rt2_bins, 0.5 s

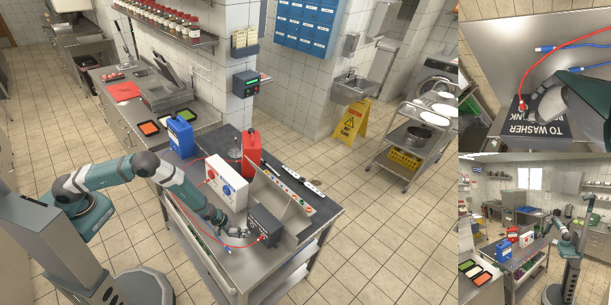R 304 -666 95, 21 -96 -19, 14 22 -96, 17, tips 15 24 124, 16 70 126, 6 43 74. Base. Camera -339 -803 1138, 72 26 -64, 34 -94 1

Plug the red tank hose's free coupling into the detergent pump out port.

0 129 133 133 129 123 125 216 128 130 127 128 126 127 128 128 128 128 128 128
